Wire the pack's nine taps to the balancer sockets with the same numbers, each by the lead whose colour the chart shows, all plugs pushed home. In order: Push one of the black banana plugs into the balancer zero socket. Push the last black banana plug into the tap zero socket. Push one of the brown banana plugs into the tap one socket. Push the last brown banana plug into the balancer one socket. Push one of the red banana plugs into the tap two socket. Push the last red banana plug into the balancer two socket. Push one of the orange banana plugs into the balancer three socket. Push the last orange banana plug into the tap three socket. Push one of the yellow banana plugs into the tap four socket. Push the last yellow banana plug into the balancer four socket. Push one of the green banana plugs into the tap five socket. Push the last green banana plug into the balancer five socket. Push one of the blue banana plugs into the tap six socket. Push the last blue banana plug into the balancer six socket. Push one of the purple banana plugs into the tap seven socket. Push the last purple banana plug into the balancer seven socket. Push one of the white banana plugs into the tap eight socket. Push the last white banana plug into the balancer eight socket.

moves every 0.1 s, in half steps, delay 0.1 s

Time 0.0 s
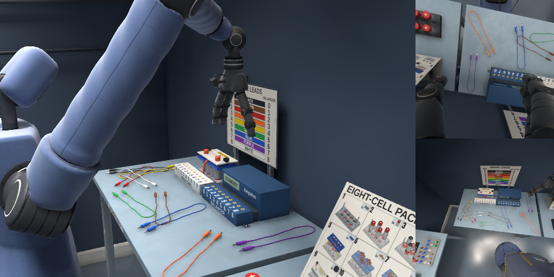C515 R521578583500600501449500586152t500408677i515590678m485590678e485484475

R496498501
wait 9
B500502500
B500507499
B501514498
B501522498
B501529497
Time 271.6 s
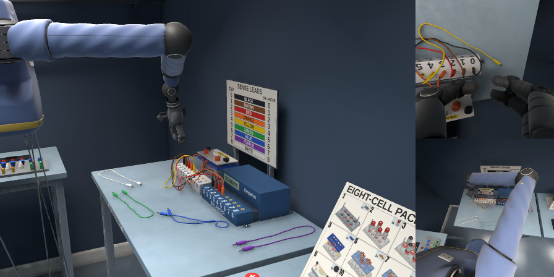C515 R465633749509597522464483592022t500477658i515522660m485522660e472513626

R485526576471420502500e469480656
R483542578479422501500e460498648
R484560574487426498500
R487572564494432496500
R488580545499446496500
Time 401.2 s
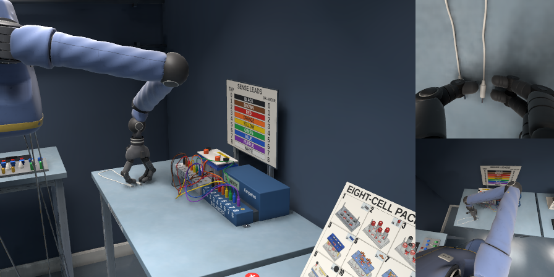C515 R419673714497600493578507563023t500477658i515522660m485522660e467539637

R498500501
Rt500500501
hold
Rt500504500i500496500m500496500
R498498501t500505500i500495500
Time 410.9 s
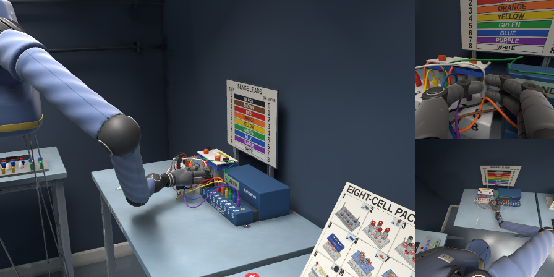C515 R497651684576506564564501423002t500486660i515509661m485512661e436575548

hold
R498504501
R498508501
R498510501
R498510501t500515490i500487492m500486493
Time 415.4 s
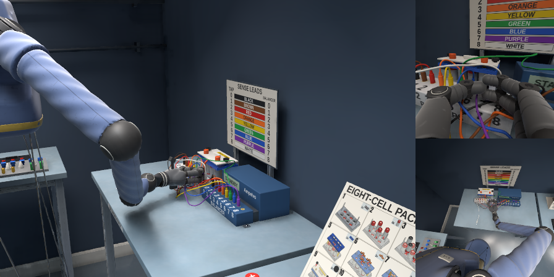C515 R490653690576506564564500423000t500492660i515505661m485505661e436580552

Rt500504497
hold
R499498503
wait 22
R501500504
R505502507
R505506507
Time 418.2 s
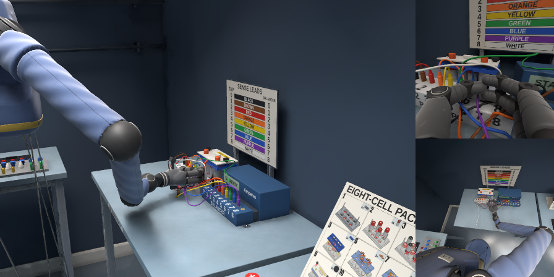C515 R490654691577506564564500423000t500492659i515503660m485504660e436580553

R504508505
R501508504
R501508504
R498506501
R495504498
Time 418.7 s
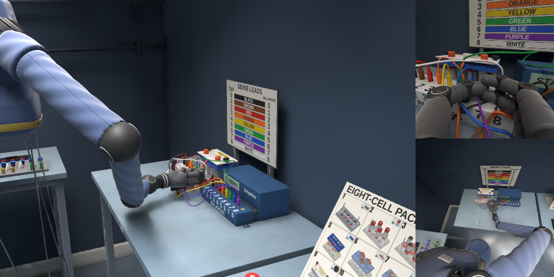C515 R491655691577506564564500423000t500492659i515502659m485503660e436582554

R490504495500498500500
R486504490e501496496
R483504487500500500500
R482504485
R481504483
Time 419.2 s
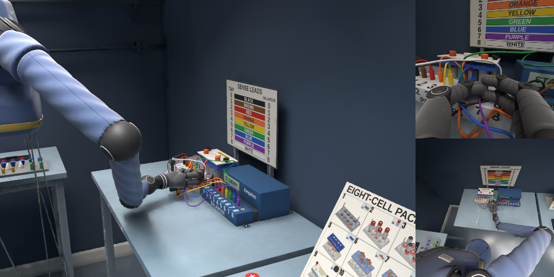C515 R489655689576506564564500424000t500492659i515502660m485503661e436581552

R483504483
R483504483
R486502486
R488502491
R490500495
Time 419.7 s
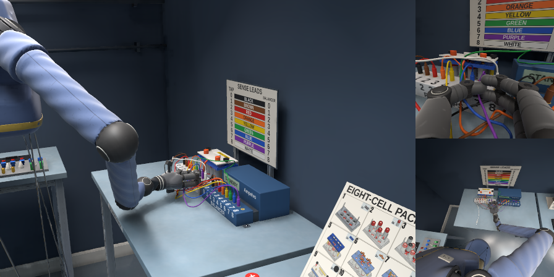C515 R486655686576506564564500423000t500492659i515502660m485503661e434580550

R492490494
R494482494
R496484495
hold
hold
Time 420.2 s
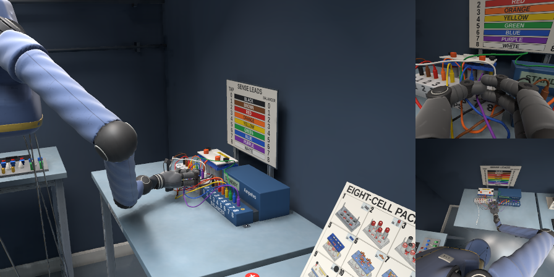C515 R486653684576506564564500423000t500492659i515502660m485503660e434579547

hold
hold
R496496501
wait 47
R502490495t500503498
R507484489t500500498i500501499m500500498e505482490
R514482486t500492500i500510500m500509499
R517484488t500486500i500518501m500515500
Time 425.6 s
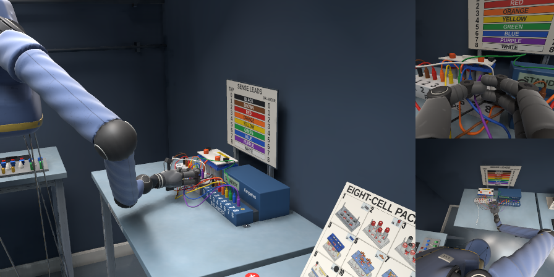C515 R487651683577506564564500423000t500492658i515503659m485504660e434576546

R522488490t500486501i500516501m500512500
R522490496i500511501m500512501
R518494502i500505500
R508498506
hold
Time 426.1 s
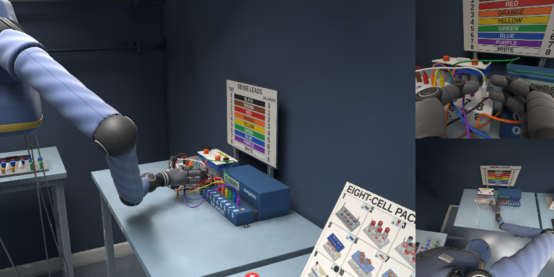C515 R493650681576506564564500423021t500477659i515521660m485521660e435574545

hold
hold
R509496507t500502500m500499500
R517496513i500499500m500498500e511496513
R518500515
R510502511
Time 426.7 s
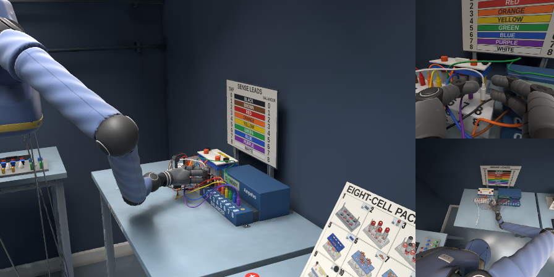C515 R495650683577506564564500423021t500478659i515521660m485521660e436574546

R503502508
hold
hold
R499502503
R499504504t500502499i500498499m500497499
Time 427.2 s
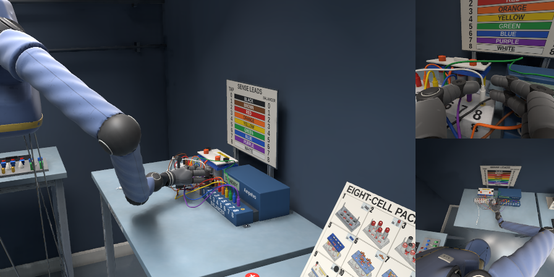C515 R497650684577506564564500423019t500479659i515520660m485520660e437574548

R498504505t500503500i500497500m500496500
Rt500504500i500495500m500495500
Rt500504500m500495500
Rt500504500i500495500m500495500
Ri500495500m500494499
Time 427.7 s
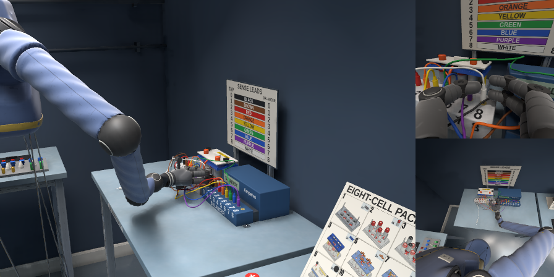C515 R497651685577506564564500423012t500482658i515516660m485517660e437575548

Rt500503500i500495500m500494499
Rt500504500i500495500m500494500
Rt500504500i500495500m500495500
Rt500499500i500495500m500500499
Ri500495500m500500499
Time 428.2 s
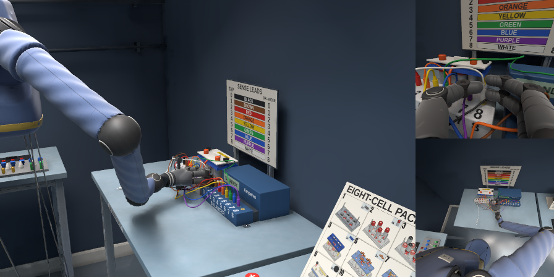C515 R497651685576506564564500423002t500486659i515509660m485511661e437575548

Ri500495500
Rt500505498i500499499m500496499
hold
hold
Rt500504498i500499499m500495498
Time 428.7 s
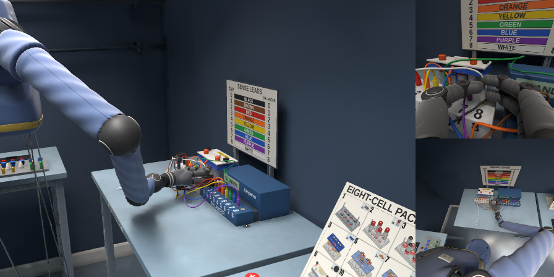C515 R497651685576506564564500423000t500486659i515505660m485512661e437575548

Rt500505498
Rt500505497i500498499m500494497
Rt500506497
hold
Rt500507496i500497498m500493497
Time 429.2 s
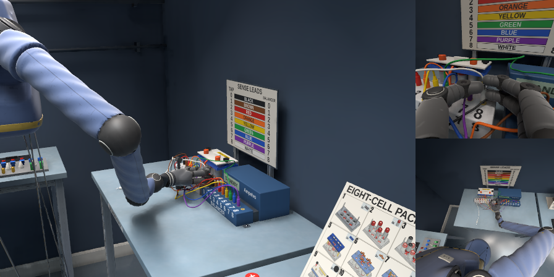C515 R497651685576506564564500423000t500487659i515505659m485512661e437575548

hold
Rt500508496m500492497
hold
Rt500509495i500496498m500491496
R499502503
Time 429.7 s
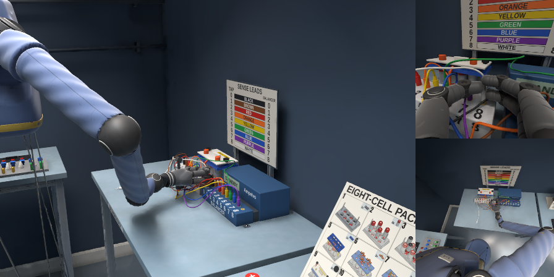C515 R497651685576506564564500423000t500487659i515503658m485512661e437575548

R499508504t500509494i500497499m500489495
R499514504
R499518503t500511493i500497498m500488494
R499524503
R496530501
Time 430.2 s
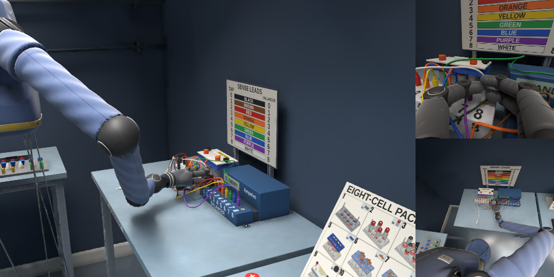C515 R497652685577505564564500423000t500488659i515501657m485512661e436576549

R496530501t500512492i500496498m500487494
hold
R499518503
Rt500513492i500496497m500485493
hold
R499512503
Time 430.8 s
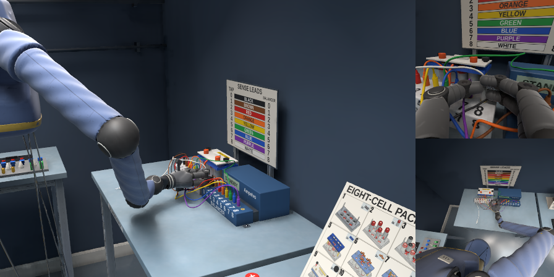C515 R496653685577505564564500423000t500488659i515500657m485512661e436577549

R498504501t500513491i500495497e503498501
R498502501t500508494i500501499m500490495
R498498501t500497498i500512502m500501498
R496496501t500490501i500515502m500508499
R496494501t500488501i500519503m500510500
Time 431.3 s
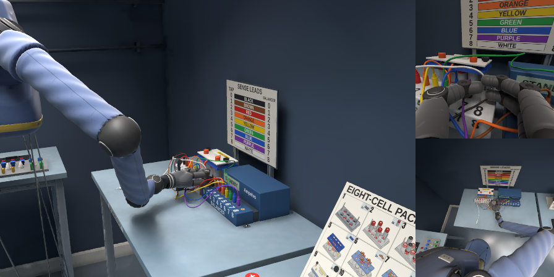C515 R497653685576506564564500423003t500485658i515508658m485513659e437576549

Rt500489501i500514502m500511501
Rt500492499i500508501m500508500
hold
Rt500497500
Rt500499501m500502501
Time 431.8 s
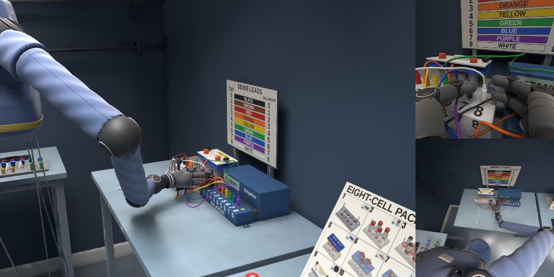C515 R496653685577506564564500423026t500474658i515522660m485524659e436576549

R496494499t500500501
R474482486t500501501m500501501
R449468471497500499500t500501501m500500501e488478462
R430452470478498497500t500502500m500498500e491452446
R420442480454494497500t500502500m500497500e496424436
R416440492434488498500t500502500e502404435
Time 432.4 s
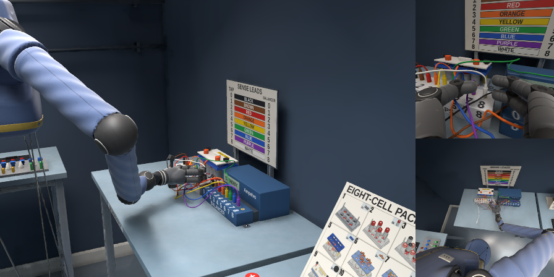C515 R488647680576510564564495424026t500475659i515522660m485524660e435571542

R418446502422480496500e509398448
R426456507418472489500e512406462
R437466508418466485500e514412474
R444474509421460481500e518418485
R450478509425456480500e522422496
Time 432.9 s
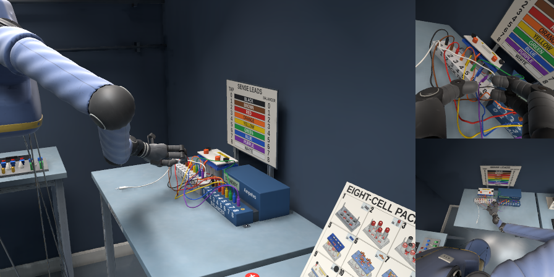C515 R468636680568545558573447456023t500477659i515522660m485522660e437550531

R454484508434456483500e526426508
R460486508442458487500
R465488508447458487500
R465488508447456489500
R464490506447454489500e555424565
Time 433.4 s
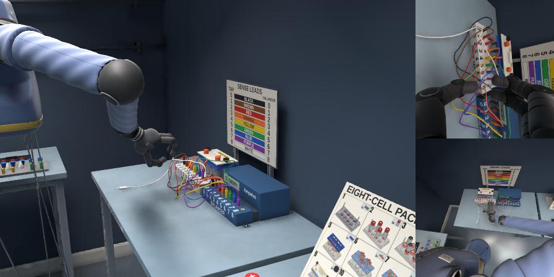C515 R457633682557565550566428519023t500477659i515522660m485522660e444534535

R464490506445448488500e563418588
R461492510440440487500e571414615
R461492510438434488500e570412626
R459492510439430490500e558418628
R459492510443426490500e547424615
